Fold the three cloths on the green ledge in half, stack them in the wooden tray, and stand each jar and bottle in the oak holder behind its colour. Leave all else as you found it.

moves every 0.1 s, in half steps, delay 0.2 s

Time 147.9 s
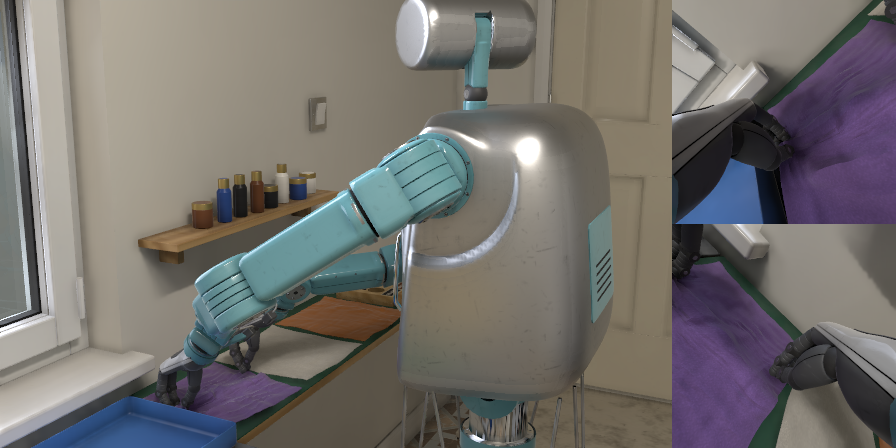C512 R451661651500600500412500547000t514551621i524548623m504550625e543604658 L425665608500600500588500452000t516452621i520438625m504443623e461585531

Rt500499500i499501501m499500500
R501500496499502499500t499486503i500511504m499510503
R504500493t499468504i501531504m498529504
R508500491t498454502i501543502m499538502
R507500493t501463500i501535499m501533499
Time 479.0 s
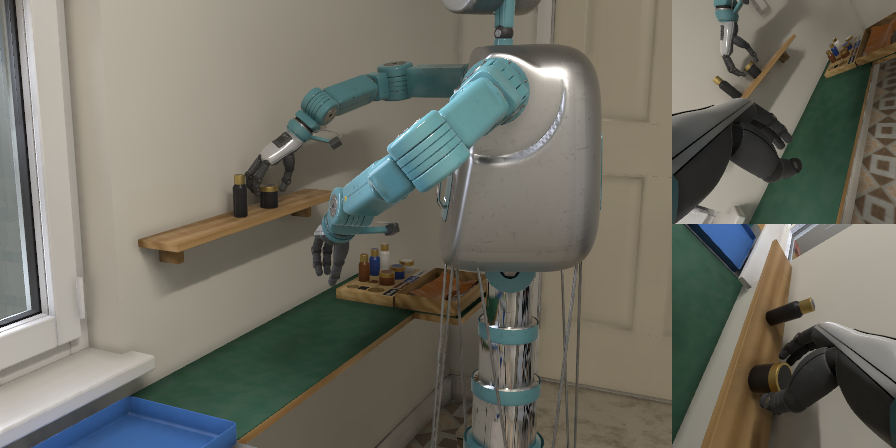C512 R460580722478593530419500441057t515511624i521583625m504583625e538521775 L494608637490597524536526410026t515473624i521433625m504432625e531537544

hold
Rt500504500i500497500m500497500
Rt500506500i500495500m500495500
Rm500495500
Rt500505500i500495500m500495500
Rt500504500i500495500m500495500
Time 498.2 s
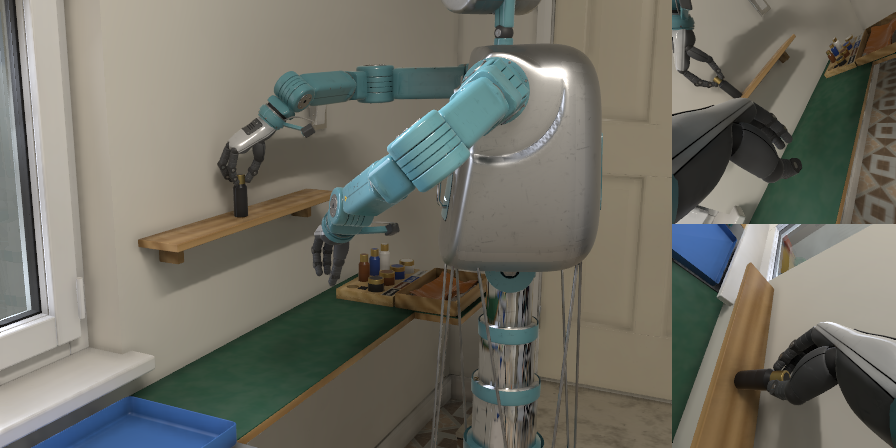C512 R446569695480593532414500449016t515530624i521558625m504562625e523521748 L494608637490597524536526410026t515473624i521433625m504432625e531536544

R500492500
R504482501499498501500
R513472498e504480513
R524472495499500501500t501509498i499494498
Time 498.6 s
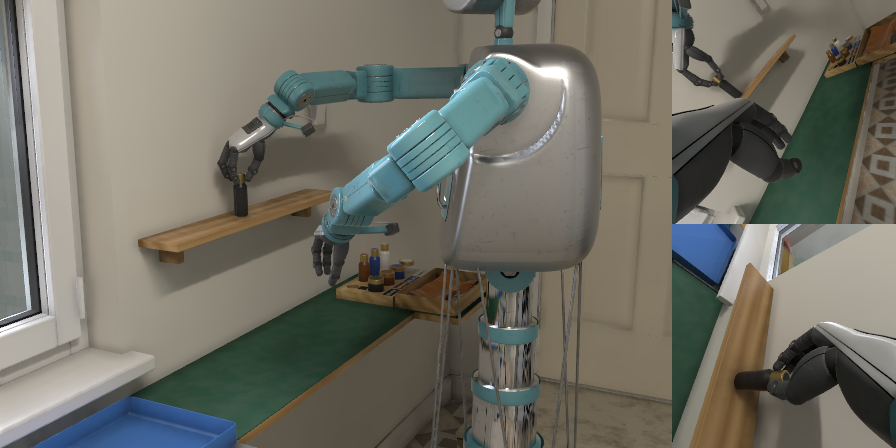C512 R446568695480593532415499448016t515530624i521558625m504563625e523521749 L494608637490597524536526410026t515473624i521433625m504432625e531536544

R539478488t501510498m500496499
R555488481t501511497i499493498m500495498
R570500479500500500500t501512497
R579512482
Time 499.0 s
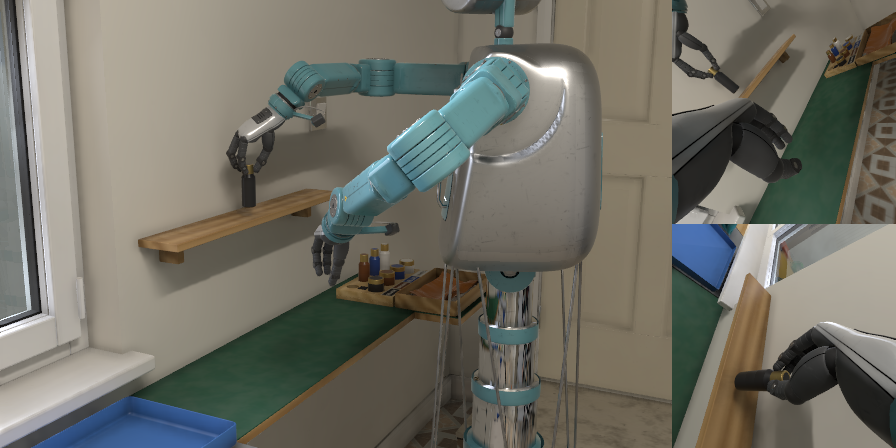C512 R454563692479593531415498448015t515530624i521558625m504562625e524517752 L494608637490597524536526410026t515473624i521433625m504432625e531536544

R582526488t501513497i500492497m501494498e509508523
R578538495e510510524
R567546515
R556550537500502500500
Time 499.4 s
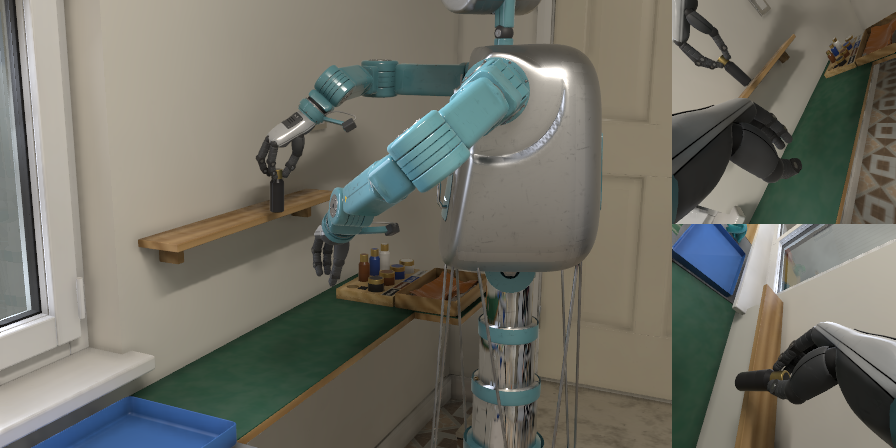C512 R471568690479593531415498448014t515530624i522557625m504562625e526519757 L494608637490597524536526410026t515473624i521433625m504432625e531537544

R546550556500504500500
R540550562
R538550565500504497500
R535548565e543520553
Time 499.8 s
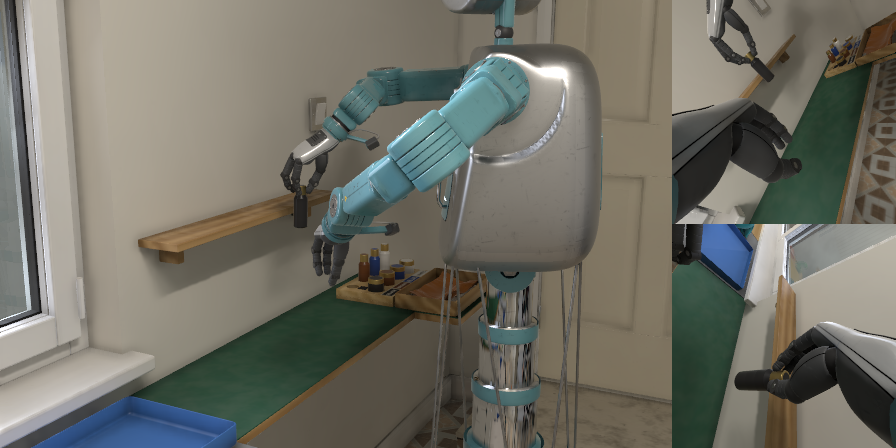C512 R482579700479593531414497449014t515530624i522557625m504562625e533525768 L494608637490597524535526410026t515473624i521433625m504432625e531536544

R535550565501506499500e546518553
R536550563e549522547
R538552562500506500500e550526540
R539556557500508500500e550526537
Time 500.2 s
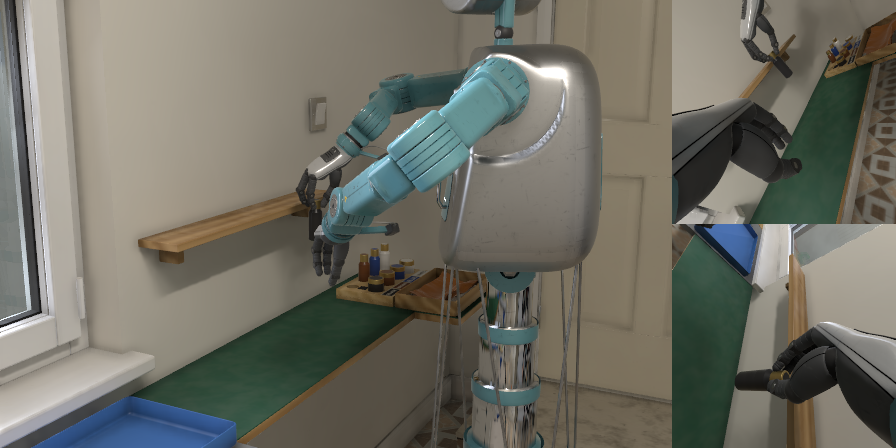C512 R489589714480593532412498452014t515530624i522557625m504562625e542530779 L494608637490597524536526410026t515473624i521433625m504432625e531536544

R540556553500510500500
R542558552501510499500
R542560552501512499500
R539560552500514500500
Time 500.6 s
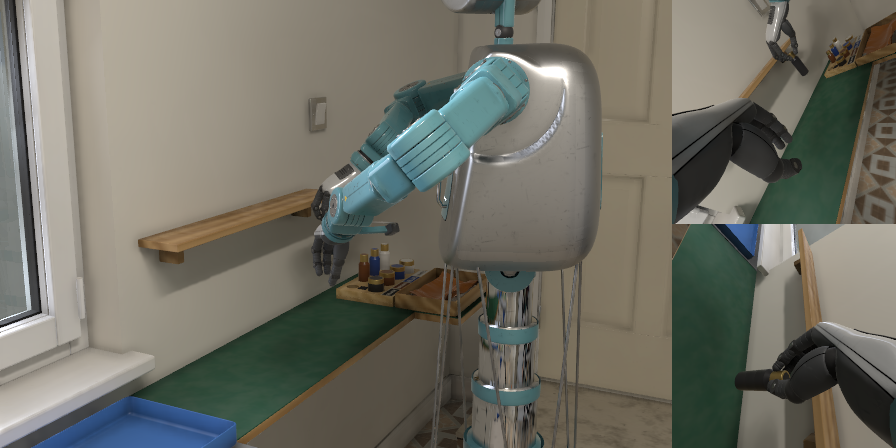C512 R498601726483593533409498458014t515530624i522557625m504562625e553536786 L494608637490597524536526410026t515473624i521433625m504432625e530536544

R539558552500514500500
R536558555500516500500t502513496i499494498
R533556558500518500500e541514515
R531552563500518500500e537506514
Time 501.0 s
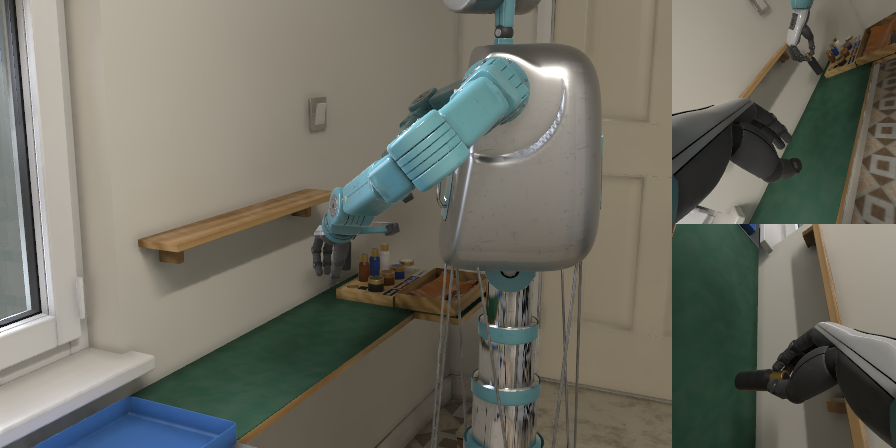C512 R506614737487593535405498468014t515530624i522557625m504562625e564542791 L494608637490597524536526410026t515473624i521433625m504432625e530536544

R524548570500518500500
R517542575500518500500t500508498i499496499m500495498
R510536579500520500500
R501530582501520501500
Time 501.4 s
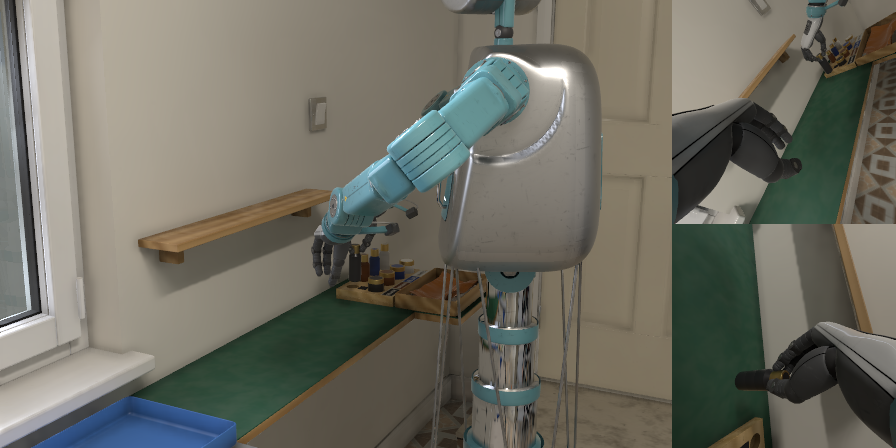C512 R512625752491593536402498481014t516531624i521558625m504562625e572543794 L494608637490597524536526410026t515473624i521433625m504432625e531536544

R496524585501520499500
R493522585501520499500
R491518586500518500500e513488507
R493516585500514500500e510486507
